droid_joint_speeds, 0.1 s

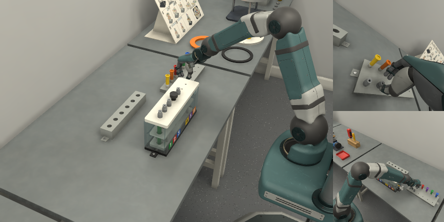R joints 22 24 107 8 0, 615 -212 66, 6 -3 -100, 92 -38 7, 25, tips 15 27 124, 24 67 125, 7 67 125. Torso joints 472. Base. Camera 24 1015 938, 38 -69 -62, -87 -49 2

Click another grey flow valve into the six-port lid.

[0.01, 0.12, 0.02, -0.15, -0.01, 0.74, 0.000, 0.000, 0.000, 0.000, 0.000, 0.000, 0.000, 0.000, 0.000, 0.000, 0.000, 0.000, 0.00]
